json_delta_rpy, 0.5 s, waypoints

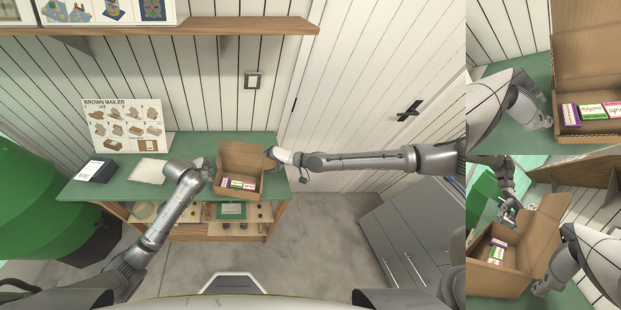R 596 -141 118, 25 45 -86, 44 74 51, 58, tips 10 0 134, 17 101 135, 7 47 80, -11 43 71. L 566 97 75, 1 -42 -91, -99 -10 4, 21, tips 14 -22 135, 16 -71 135, 7 -47 80, -11 -44 71. Base. Head 0 48. Camera 134 -2 696, 67 0 -74, 0 -100 0

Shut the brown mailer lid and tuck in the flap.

{"right": {"position": {"x": 30.1, "y": 42.4, "z": 3.3}, "rotation": {"roll": -1.0, "pitch": -0.2, "yaw": -10.5}, "grip": 0.55, "thumb": {"thumb_x": 0.3, "thumb_y": 0.6, "thumb_z": -0.2}, "index": {"index_x": -1.0, "index_y": 0.0, "index_z": 0.0}, "middle": {"middle_x": 0.0, "middle_y": 0.0, "middle_z": 0.1}, "ring": {"ring_x": 0.0, "ring_y": 0.0, "ring_z": 0.1}}, "left": {"position": {"x": -0.3, "y": -0.5, "z": 0.0}, "rotation": {"roll": -0.1, "pitch": 0.0, "yaw": 0.0}, "grip": 0.12, "thumb": {"thumb_x": 1.5, "thumb_y": -9.1, "thumb_z": -0.9}, "index": {"index_x": -0.7, "index_y": -0.7, "index_z": -0.2}, "middle": {"middle_x": -0.1, "middle_y": 0.1, "middle_z": -0.3}, "ring": {"ring_x": 0.0, "ring_y": 0.0, "ring_z": 0.8}}, "base": {"forward": 0.0, "left": -0.1, "turn_left": 0.0}}
